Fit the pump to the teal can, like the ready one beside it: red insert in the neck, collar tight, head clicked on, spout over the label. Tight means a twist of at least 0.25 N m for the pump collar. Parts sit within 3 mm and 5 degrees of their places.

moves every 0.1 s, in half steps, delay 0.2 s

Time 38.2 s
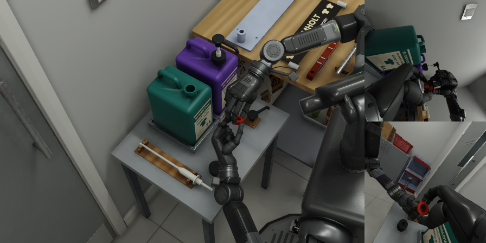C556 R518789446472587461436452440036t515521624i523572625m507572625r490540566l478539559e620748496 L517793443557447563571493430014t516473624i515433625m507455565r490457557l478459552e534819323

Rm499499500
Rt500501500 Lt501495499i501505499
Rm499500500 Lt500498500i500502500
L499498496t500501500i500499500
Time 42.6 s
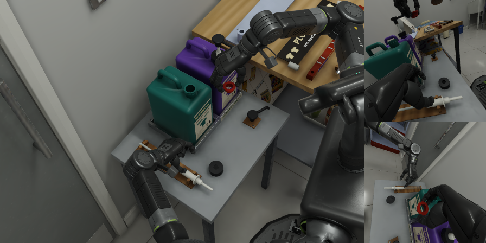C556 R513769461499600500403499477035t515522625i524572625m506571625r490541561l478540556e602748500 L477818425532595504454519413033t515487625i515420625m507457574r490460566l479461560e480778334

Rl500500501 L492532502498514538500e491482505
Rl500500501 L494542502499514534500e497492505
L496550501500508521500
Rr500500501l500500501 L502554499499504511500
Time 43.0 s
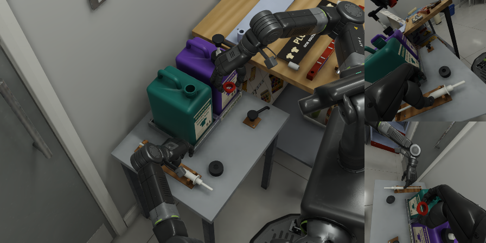C556 R513769461499600500403499477035t515522625i524572625m507571625r490541564l479539557e601748500 L474824425508600501443505418033t515487625i515420625m507457574r490460566l479461560e478775334

L503538497
hold
L499500498
hold
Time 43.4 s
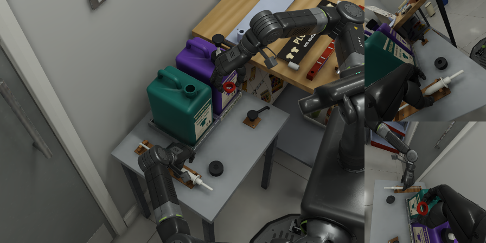C556 R513769461499600500403499477035t515522625i524572625m507571625r490541564l478539558e601748500 L474833426500600500440500420033t515487625i515420625m507457574r490460566l479461560e480777335

Rt500501500
hold
hold
R501496496
hold
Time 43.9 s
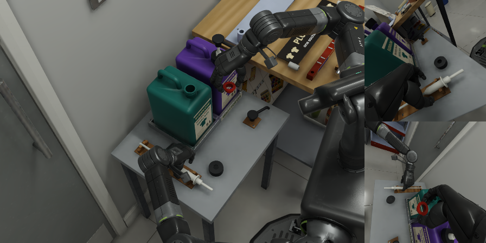C556 R513769461499600500403499477035t515521625i524572625m507571625r490541565l478539558e601748500 L474833426500600500440500420033t515487625i515420625m507457574r490460566l479461560e480777335

hold
R501498498
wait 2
Li500498501m500500501
Lt500506501i501492502m499499512
Lt500515501i504487502m498486535
Lt500521499i506480499m499463546
Lt500518497i506484497m501443535
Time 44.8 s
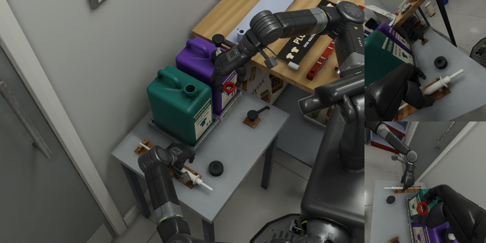C556 R513769461499600500403499477035t515521625i524572625m507571625r490541565l478539558e601748500 L474833426500600500440500420040t515491625i516414627m506457583r490460566l479461560e480777335

Li505490497m502454515
Lm501473502
Lt500502500m500490499
hold
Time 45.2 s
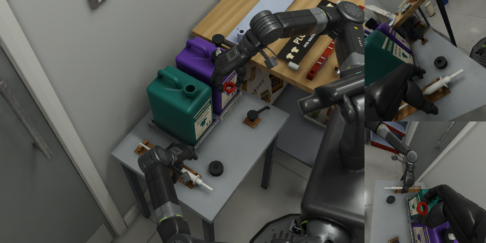C556 R513769461499600500403499477035t515521625i524572625m507571625r490541565l478539558e601748500 L474833426500600500440500420096t515511623i523399626m506400626r490460566l479461560e480777335

hold
hold
hold
L501496498t500490502i500503500m500506500
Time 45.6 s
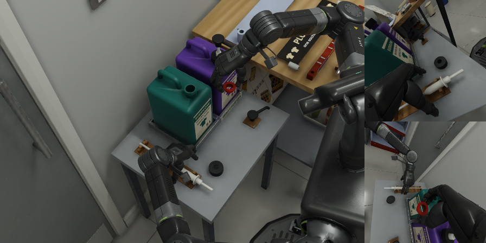C556 R513769461499600500403499477035t515521625i524572625m507571625r490541565l478539558e601748500 L474833426500600500440500420096t515512623i524399626m506394625r490460566l479461560e480777335

Lt500484502i500508500m500511500
Lt500485501i500507499m500512500
Lt500490499i500505498m500512500
Lt500491499i500507499m500512500
Lt500488500i500511500m500512500
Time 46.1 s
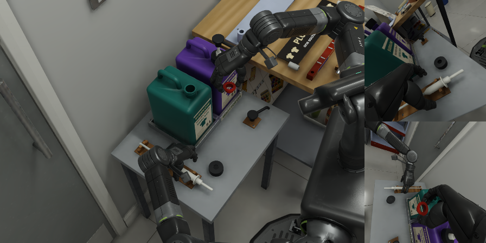C556 R513769461499600500403499477035t515521625i524572625m507571625r490541565l478539558e601748500 L474833426500600500440500420072t515495625i523408626m506407625r490460566l479461560e480777335

Lt500488500i500512500m500512500
L499500498t500496500i500511500m500510500
L499514498t500498500i500505500m500505500
L502528499502502499500t500498500i500504500m500503500
